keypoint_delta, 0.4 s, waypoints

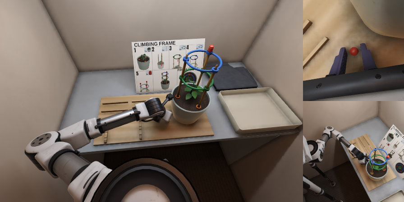R 61 630 403, 23 88 41, 87 0 -49, 30. Camera 1462, 0 78 62, 100 0 0

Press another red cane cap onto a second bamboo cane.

R501501500525500486473499515
